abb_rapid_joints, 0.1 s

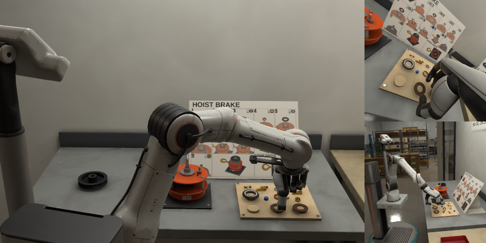R joints 42 18 97 26 51 -83, 594 -325 869, 0 0 -100, 100 8 0, 29, tips 23 32 156, 23 101 157, 9 62 105, -14 57 94, -30 55 85. Torso joints 357. Base. Camera -734 -375 1648, 90 26 -36, 27 -96 0
MoveAbsJ [41.6,18.3,97.1,25.6,51.0,-83.5], vmax, fine, tool0;
g_MoveTo 28.7;
Set_thumb [23.0,31.5,155.6];
Set_index [23.4,101.1,157.2];
Set_middle [9.1,62.0,105.5];
Set_ring [-14.0,57.4,93.7];
Set_little [-30.3,55.3,84.7];
Set_torso [357.3];
Set_base [0.0,0.0,0.0];

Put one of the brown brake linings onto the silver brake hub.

MoveAbsJ [41.3,18.8,97.6,26.4,49.8,-83.7], vmax, fine, tool0;
g_MoveTo 28.9;
Set_thumb [23.0,31.6,155.6];
Set_index [23.5,101.6,157.3];
Set_middle [9.1,62.0,105.6];
Set_ring [-14.0,57.4,93.8];
Set_little [-29.5,55.5,84.7];
Set_base [-0.1,0.1,0.0];
